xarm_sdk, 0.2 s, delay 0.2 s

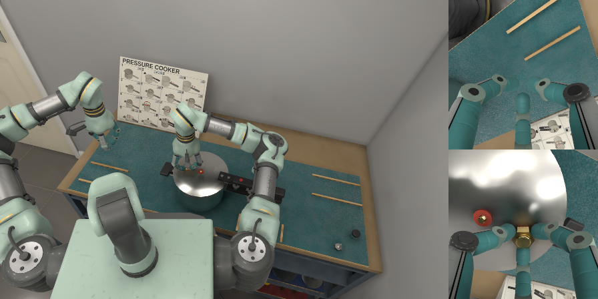R 453 -55 168, 0 0 -100, 41 91 0, 22, tips 0 -19 147, 17 9 146, -17 9 147. L 498 223 226, 0 0 -100, 30 95 0, 13, tips 0 15 147, 12 -7 146, -13 -8 147. Base. Camera -151 -113 976, 64 -8 -76, -3 -100 7
right.set_servo_cartesian([453.0, -55.2, 168.3, 179.9, -0.1, 155.5])
right.set_gripper_position(134)
right.move_thumb(0.0, -19.2, 146.5)
right.move_index(16.9, 9.5, 146.1)
right.move_middle(-16.5, 9.5, 146.5)
left.set_servo_cartesian([498.1, 222.6, 226.4, -179.9, 0.0, 162.6])
left.set_gripper_position(80)
left.move_thumb(0.0, 14.8, 146.6)
left.move_index(12.3, -7.3, 146.4)
left.move_middle(-12.8, -7.7, 146.7)
base.move(0.0, 0.0, 0.0)

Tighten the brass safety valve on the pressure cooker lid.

right.set_servo_cartesian([453.2, -55.3, 168.3, 179.9, -0.1, 156.3])
right.set_gripper_position(188)
right.move_thumb(0.0, -23.2, 146.4)
right.move_index(20.4, 11.5, 146.1)
right.move_middle(-20.5, 11.5, 146.5)
left.set_servo_cartesian([498.1, 222.6, 226.5, -179.8, 0.0, 162.6])
left.set_gripper_position(81)
left.move_thumb(0.0, 15.0, 146.9)
left.move_index(12.2, -7.1, 146.3)
left.move_middle(-12.5, -7.6, 146.6)
base.move(0.0, -0.1, 0.0)
